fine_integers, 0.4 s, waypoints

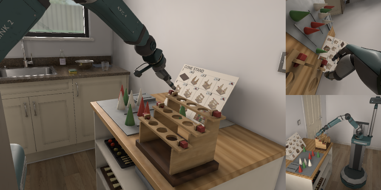R 351 -636 255, -26 -61 -75, 93 -37 -3, 28, tips 15 17 124, 16 77 126, 6 43 74. Base. Camera -355 -182 473, 87 -40 -31, -40 -91 4
35094,-63621,25469,21708,14908,-8443,2849,1511,1658,12415,1554,7665,12570,639,4349,7415,0,0,0

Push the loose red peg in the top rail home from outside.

34792,-63428,25405,16472,14197,-11754,2863,1520,1689,12412,1557,7678,12572,640,4303,7421,5,0,-4
